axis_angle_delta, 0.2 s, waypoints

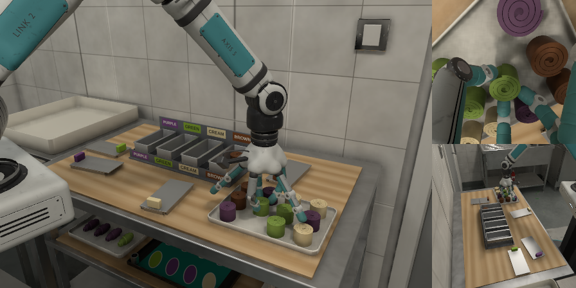R 550 -209 46, 0 0 -100, 98 21 0, 34, tips 0 -25 146, 111 -36 131, 15 20 146, -14 19 146, -111 -36 131. Base. Camera -31 -641 492, 65 65 -39, 70 -71 -2

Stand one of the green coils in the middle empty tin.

position: 0.0 0.0 1.6; gripper: 1.8; thumb: 0.0 0.6 -0.3; index: -0.6 0.2 0.5; middle: -0.3 -0.4 -0.2; ring: 0.3 -0.4 -0.2; little: 0.6 0.2 0.5
base: 0.0 0.0 0.0
